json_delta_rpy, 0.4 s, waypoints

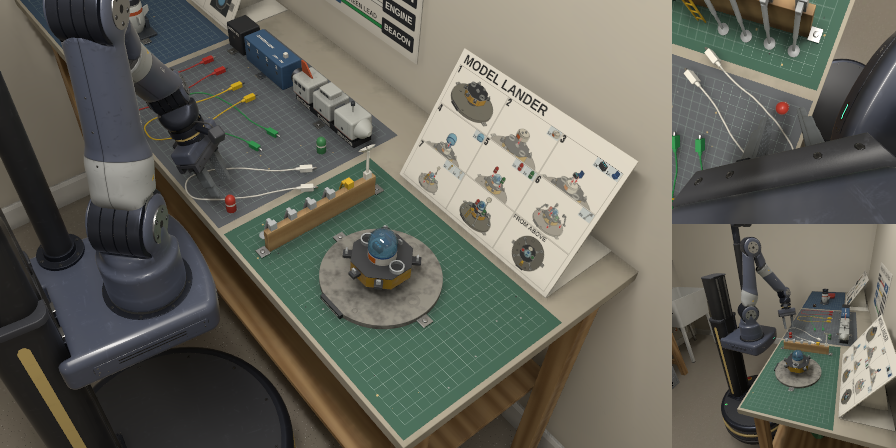R 268 143 76, 23 -25 -94, -74 -67 0, 39. Base. Camera -35 -890 1096, 33 59 -74, 87 -49 -1

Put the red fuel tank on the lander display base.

{"arm": {"position": {"x": 14.1, "y": -9.4, "z": -51.4}, "rotation": {"roll": -0.3, "pitch": 0.2, "yaw": 0.5}}, "base": {"forward": 0.2, "left": 0.0, "turn_left": 0.0}}
